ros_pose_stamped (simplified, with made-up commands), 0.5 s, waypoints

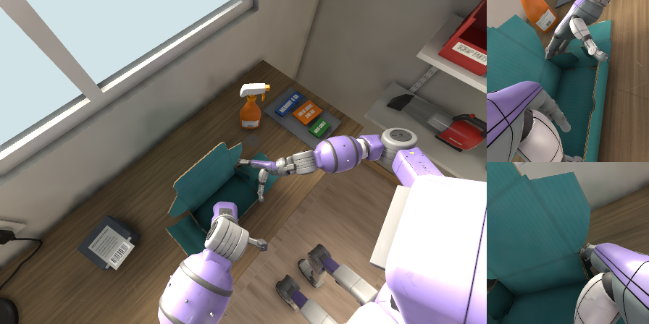R 530 34 846, -9 88 -46, 99 4 -12, 96, tips 24 -36 108, 22 129 109, 3 126 112, -17 142 101. L 452 169 901, -9 28 -96, -75 61 25, 22, tips 15 -21 124, 15 -73 125, 6 -44 74, -10 -41 66. Base. Camera 359 191 1577, 30 -27 -92, -64 -77 1
right_pose: {position: {x: 0.5298, y: 0.0341, z: 0.8456}, orientation: {x: -0.616, y: -0.593, z: -0.320, w: 0.408}}
right_gripper: {position: 0.0960}
right_thumb: {thumb_x: 0.0242, thumb_y: -0.0356, thumb_z: 0.1076}
right_index: {index_x: 0.0220, index_y: 0.1288, index_z: 0.1088}
right_middle: {middle_x: 0.0034, middle_y: 0.1263, middle_z: 0.1115}
right_ring: {ring_x: -0.0167, ring_y: 0.1417, ring_z: 0.1011}
left_pose: {position: {x: 0.4519, y: 0.1690, z: 0.9006}, orientation: {x: -0.415, y: 0.897, z: 0.149, w: 0.017}}
left_gripper: {position: 0.0225}
left_thumb: {thumb_x: 0.0148, thumb_y: -0.0209, thumb_z: 0.1241}
left_index: {index_x: 0.0149, index_y: -0.0729, index_z: 0.1255}
left_middle: {middle_x: 0.0065, middle_y: -0.0437, middle_z: 0.0742}
left_ring: {ring_x: -0.0099, ring_y: -0.0406, ring_z: 0.0664}
base: {forward: 0.0000, left: 0.0000, turn_left: 0.000}

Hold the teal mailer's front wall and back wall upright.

right_thumb: {thumb_x: 0.0149, thumb_y: -0.0322, thumb_z: 0.1096}
right_index: {index_x: 0.0217, index_y: 0.1272, index_z: 0.1096}
right_middle: {middle_x: 0.0033, middle_y: 0.1263, middle_z: 0.1115}
left_pose: {position: {x: 0.4524, y: 0.1690, z: 0.9003}, orientation: {x: -0.415, y: 0.897, z: 0.149, w: 0.017}}
left_gripper: {position: 0.0223}
left_thumb: {thumb_x: 0.0143, thumb_y: -0.0209, thumb_z: 0.1246}
left_index: {index_x: 0.0148, index_y: -0.0731, index_z: 0.1253}
left_middle: {middle_x: 0.0065, middle_y: -0.0439, middle_z: 0.0745}
left_ring: {ring_x: -0.0099, ring_y: -0.0406, ring_z: 0.0665}
